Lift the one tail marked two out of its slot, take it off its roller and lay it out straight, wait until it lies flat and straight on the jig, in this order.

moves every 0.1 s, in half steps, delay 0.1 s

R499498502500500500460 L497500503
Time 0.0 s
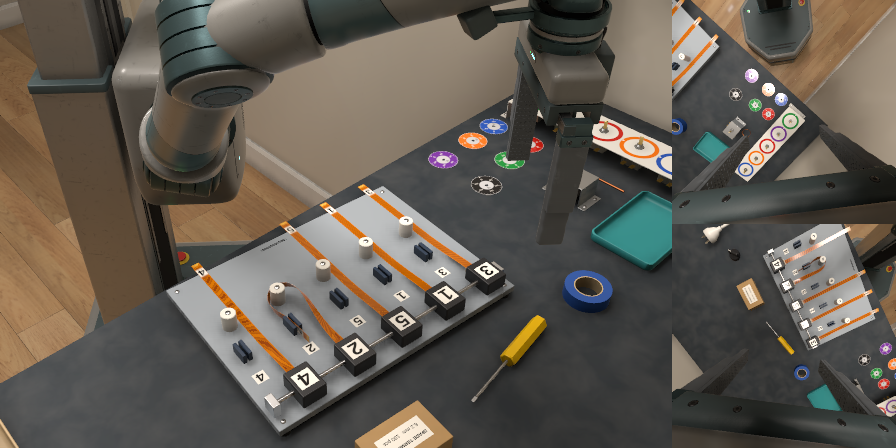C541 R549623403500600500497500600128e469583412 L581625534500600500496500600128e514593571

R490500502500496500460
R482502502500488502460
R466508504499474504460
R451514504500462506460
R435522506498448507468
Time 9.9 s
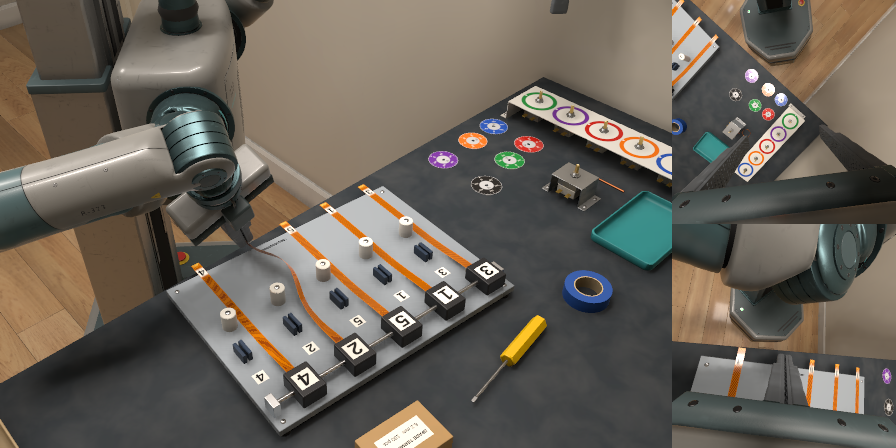C541 R464678449505588547575466557001e380631396 L581625534500600500496500600128e514594571

hold
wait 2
R498500500500500500519
hold
hold
R499498502
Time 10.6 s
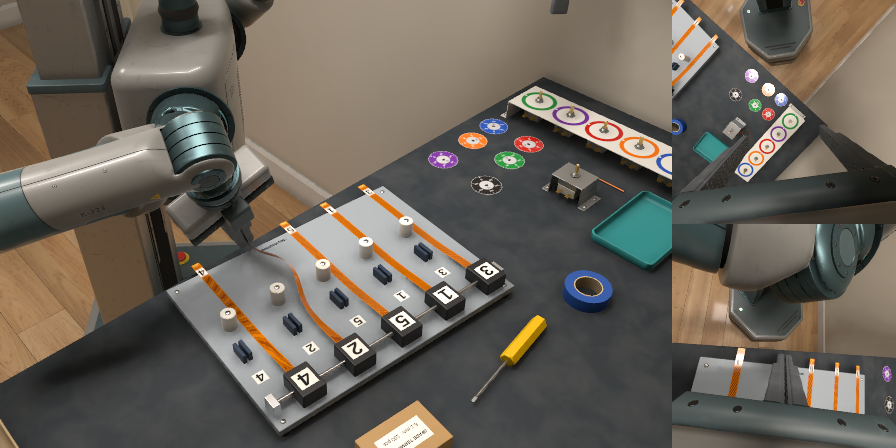C541 R464678449505588547575466556001e380632396 L581625534500600500496500600128e514594571

hold
hold
R498496500
R497488497e503508495
R498478492e507516488
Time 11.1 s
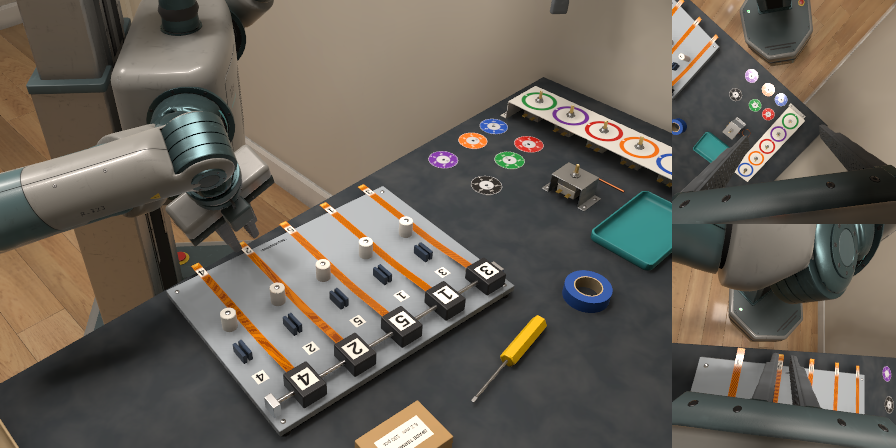C541 R464678449505588547575466556020e380631396 L581625534500600500496500600128e514594571

R498460484498500500500e518520481
R500444473497500503500e524504482
R501428463492500510500e539474484
R506418457489500515500
R510418458486500518500
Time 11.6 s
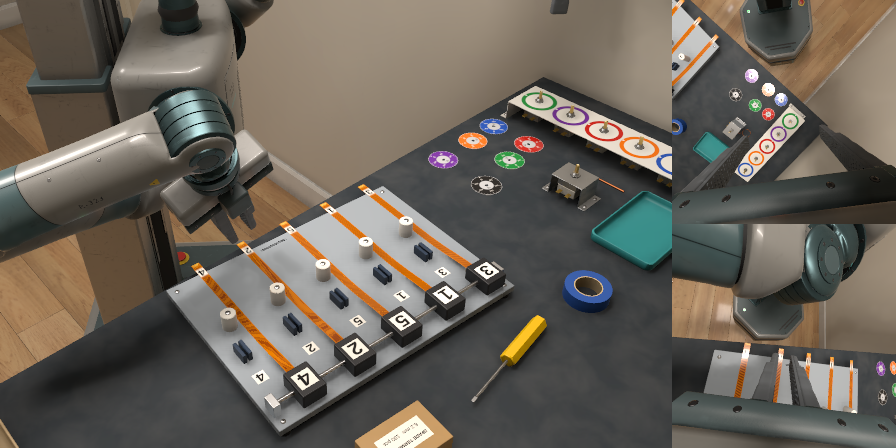C541 R464668444503589545576469557020e383633393 L581625534500600500496500600128e514594571

R511424462488500517500
R511438470489500515500
R509454477492500510500
R505472488
hold
